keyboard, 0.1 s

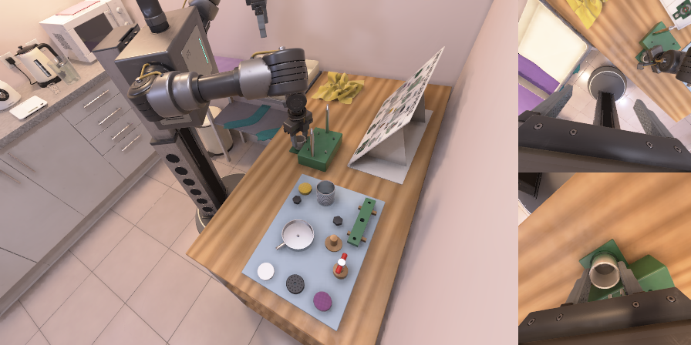R 26 724 752, 0 100 -1, 79 0 62, 47. L -51 353 972, 0 100 0, -7 0 -100, 110. Camera 766, -15 76 64, 98 19 0

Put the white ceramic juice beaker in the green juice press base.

R> z14
